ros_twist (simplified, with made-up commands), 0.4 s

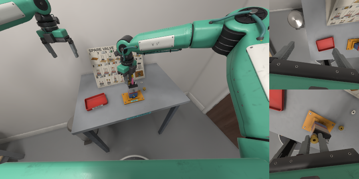R 560 34 166, 0 1 -100, 79 -61 -1, 24. L 625 378 302, 0 0 -100, 0 -100 0, 110. Camera 136 1 529, 69 -1 -72, -1 -100 0

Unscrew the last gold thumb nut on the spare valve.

right_twist: {linear: {x: -0.009, y: 0.003, z: 0.000}, angular: {x: 0.00, y: -0.02, z: 1.63}}
right_gripper: {position: 0.017}
left_twist: {linear: {x: 0.000, y: 0.000, z: 0.000}, angular: {x: 0.00, y: 0.00, z: 0.00}}
left_gripper: {position: 0.110}
